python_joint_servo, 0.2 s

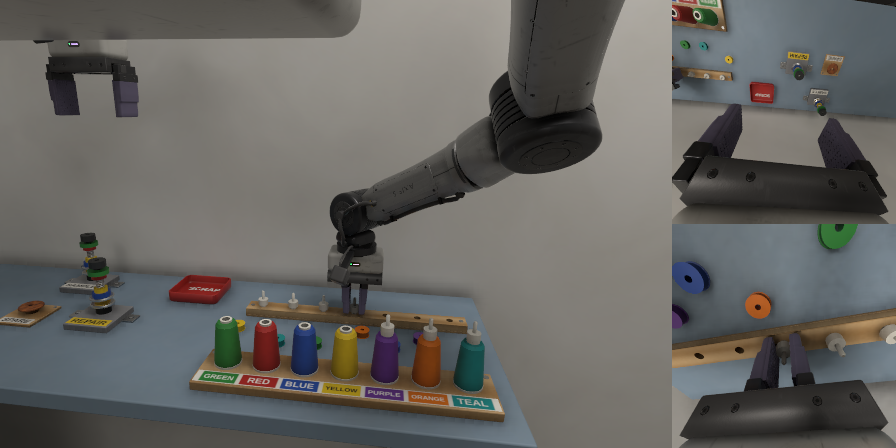R joints 58 17 -100 67 -114 62 -126, 519 -90 35, 0 0 -100, -8 100 0, 17. L joints 72 66 -74 127 -96 94 -121, 405 302 368, 0 0 -100, 0 100 0, 94. Torso joints 592. Base. Camera -161 -188 378, 94 19 -27, 20 -98 2
right.servo_j([1.012, 0.299, -1.740, 1.174, -1.982, 1.086, -2.197])
right.gripper.move(0.017)
left.servo_j([1.256, 1.158, -1.294, 2.211, -1.678, 1.636, -2.108])
left.gripper.move(0.094)
torso.move(0.592)
base.move(0.000, 0.000, 0.000)

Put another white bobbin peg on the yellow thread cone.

right.servo_j([1.025, 0.312, -1.739, 1.205, -1.980, 1.101, -2.184])
right.gripper.move(0.011)
